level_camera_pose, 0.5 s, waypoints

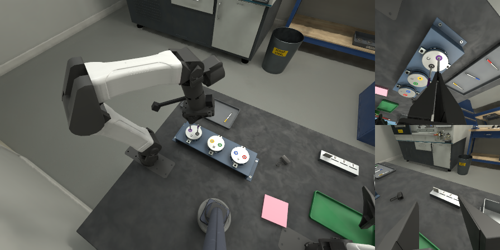R 542 506 125, -5 27 96, 99 -14 9, 75. L 12 517 363, 25 97 -3, 11 0 99, 4. Camera 633, 0 83 56, 100 0 0
R636626281495527596599486509075 L503629341525597497511500599004

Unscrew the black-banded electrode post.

L503629341514597521419499558000
